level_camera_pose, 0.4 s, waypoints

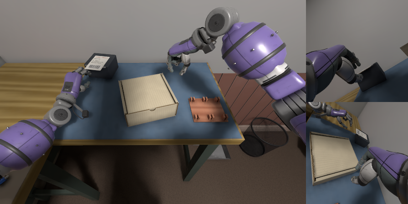R 93 329 459, 2 100 5, -86 0 50, 13, tips 15 27 124, 15 66 125, 7 43 74, -10 40 66. L -296 397 496, 7 50 86, -4 87 -50, 25, tips 15 -27 124, 23 -67 125, 6 -67 125, -10 -40 66. Base. Camera 494, 0 75 67, 100 0 0
R523582365502600505414500550013t500500500i500500500m500500500r500500500 L426599374507550586496587450025t500500500i500500500m500500500r500500500 B500500500

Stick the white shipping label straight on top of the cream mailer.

Ri499500500m500500501 Li501500500 B515553462
